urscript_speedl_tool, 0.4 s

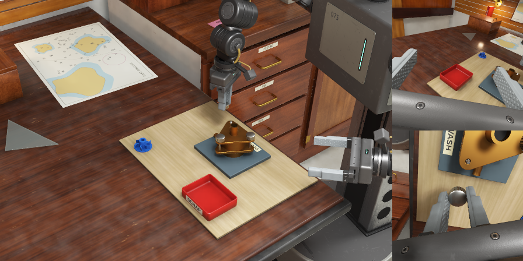R 92 937 1333, 0 100 0, -47 0 -88, 25. L 279 809 947, -96 11 27, 28 5 96, 110. Base. Camera 1065, 1 62 79, 100 -1 0

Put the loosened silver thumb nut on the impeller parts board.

speedl(in_tool([-0.103, -0.060, 0.025, 0.01, 0.01, 1.90]), a=5) # right
rq_move(218) # right
speedl(in_tool([0.000, 0.000, 0.000, 0.00, 0.00, 0.00]), a=5) # left
rq_move(0) # left
set_base([0.000, 0.000, 0.000])
